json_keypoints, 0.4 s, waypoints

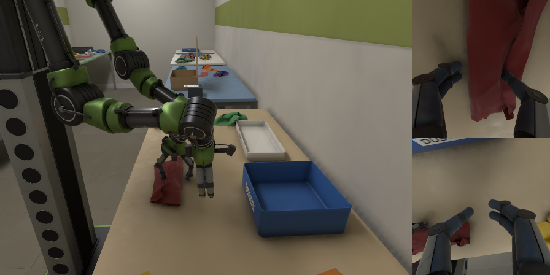R 489 -339 102, 8 -5 -100, -6 -100 5, 26, tips 0 -22 145, 12 21 146, -12 21 147. L 389 -132 18, 0 1 -100, -100 4 0, 70, tips 0 45 145, 12 -43 147, -12 -43 147. Base. Camera 455 -946 524, 5 91 -40, 100 -5 0
{"right": {"points": [479.5, -333.2, 221.5, 490.3, -316.3, 101.0, 487.5, -362.5, 103.1], "thumb": [0.0, -22.2, 145.4], "index": [11.5, 21.2, 146.4], "middle": [-11.5, 21.3, 146.6]}, "left": {"points": [388.9, -132.6, 137.6, 343.6, -130.3, 17.7, 433.9, -133.5, 17.6], "thumb": [0.0, 44.6, 145.5], "index": [11.5, -42.7, 146.5], "middle": [-11.5, -42.9, 146.7]}, "base": [0.0, 0.0, 0.000]}

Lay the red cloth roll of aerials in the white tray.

{"right": {"points": [479.5, -333.3, 221.6, 490.3, -316.5, 101.1, 487.5, -362.4, 103.2], "index": [11.5, 21.3, 146.3], "middle": [-11.5, 21.4, 146.5]}, "left": {"points": [382.0, -132.6, 137.8, 343.8, -130.6, 17.8, 420.1, -133.3, 17.8], "thumb": [0.0, 37.1, 145.4], "index": [11.5, -35.1, 146.6], "middle": [-11.5, -35.6, 146.7]}, "base": [0.0, 0.1, 0.000]}
